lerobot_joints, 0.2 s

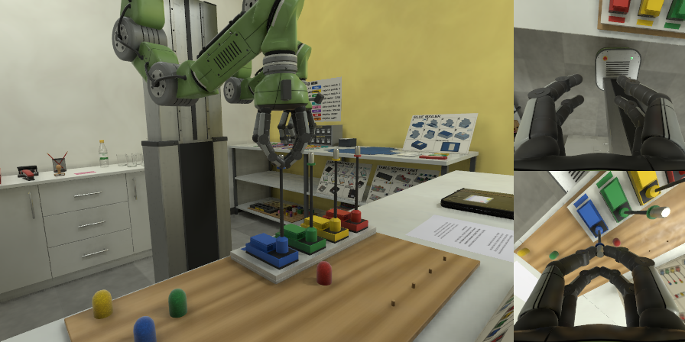R joints -6 -23 58 79 118 151 73, 433 -159 987, 0 1 -100, 63 77 1, 6, tips 18 -9 146, 18 12 146, -18 5 146, -18 -4 146. L joints -8 -64 50 125 55 -142 151, 221 180 993, 0 0 -100, -4 -100 0, 49, tips 18 33 147, 18 -32 147, -18 -32 147, -18 32 147. Torso joints 832. Base. Camera 775 -579 1057, -69 71 -17, 72 69 -3
{"right_j1.pos": -6.0, "right_j2.pos": -22.8, "right_j3.pos": 57.9, "right_j4.pos": 79.2, "right_j5.pos": 117.6, "right_j6.pos": 151.1, "right_j7.pos": 72.7, "right_grip.pos": 4, "right_thumb_x.pos": 17.8, "right_thumb_y.pos": -9.3, "right_thumb_z.pos": 145.9, "right_index_x.pos": 18.4, "right_index_y.pos": 12.3, "right_index_z.pos": 145.7, "right_middle_x.pos": -18.4, "right_middle_y.pos": 5.2, "right_middle_z.pos": 145.5, "right_ring_x.pos": -18.4, "right_ring_y.pos": -4.4, "right_ring_z.pos": 145.8, "left_j1.pos": -7.6, "left_j2.pos": -64.2, "left_j3.pos": 49.9, "left_j4.pos": 124.5, "left_j5.pos": 55.5, "left_j6.pos": -142.3, "left_j7.pos": 151.1, "left_grip.pos": 39, "left_thumb_x.pos": 18.4, "left_thumb_y.pos": 32.8, "left_thumb_z.pos": 146.5, "left_index_x.pos": 18.4, "left_index_y.pos": -32.5, "left_index_z.pos": 146.6, "left_middle_x.pos": -18.4, "left_middle_y.pos": -32.5, "left_middle_z.pos": 146.6, "left_ring_x.pos": -18.4, "left_ring_y.pos": 32.5, "left_ring_z.pos": 146.6, "t1.pos": 832.2, "forward.pos": 0.0, "left.pos": 0.0, "turn_left.pos": 0.0}

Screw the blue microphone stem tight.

{"right_j1.pos": -5.5, "right_j2.pos": -24.3, "right_j3.pos": 57.5, "right_j4.pos": 81.4, "right_j5.pos": 116.8, "right_j6.pos": 151.9, "right_j7.pos": 101.4, "right_grip.pos": 0, "right_thumb_x.pos": 18.2, "right_thumb_y.pos": 11.7, "right_thumb_z.pos": 134.4, "right_index_x.pos": 18.4, "right_index_y.pos": -17.3, "right_index_z.pos": 129.2, "right_middle_x.pos": -18.4, "right_middle_y.pos": -22.1, "right_middle_z.pos": 127.3, "right_ring_x.pos": -18.4, "right_ring_y.pos": 25.2, "right_ring_z.pos": 126.1, "left_j1.pos": -7.6, "left_j2.pos": -64.1, "left_j3.pos": 49.6, "left_j4.pos": 124.6, "left_j5.pos": 55.3, "left_j6.pos": -142.1, "left_j7.pos": 150.9, "left_grip.pos": 39, "left_thumb_x.pos": 18.4, "left_thumb_y.pos": 33.2, "left_thumb_z.pos": 147.0, "left_index_x.pos": 18.4, "left_index_y.pos": -32.4, "left_index_z.pos": 146.9, "left_middle_x.pos": -18.4, "left_middle_y.pos": -32.4, "left_middle_z.pos": 146.9, "left_ring_x.pos": -18.4, "left_ring_y.pos": 32.4, "left_ring_z.pos": 146.9, "t1.pos": 833.1, "forward.pos": 0.0, "left.pos": 0.0, "turn_left.pos": 0.0}
